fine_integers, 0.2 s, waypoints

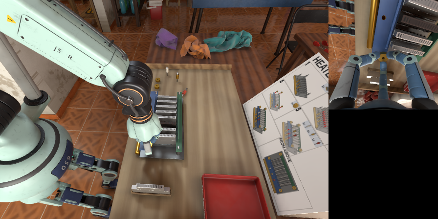R 407 -4 92, 1 0 -100, 96 -29 1, 19, tips 0 -17 146, 15 9 146, -15 9 146. Base. Camera 488 -250 566, -6 63 -77, 100 5 -3
40700,-378,9163,25140,18726,63,1886,0,-1709,14644,1523,859,14625,-1540,875,14650,0,0,0

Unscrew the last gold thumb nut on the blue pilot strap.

40699,-378,9763,25463,18285,61,882,0,-1509,14545,1223,659,14525,-1240,775,14550,-3,10,0
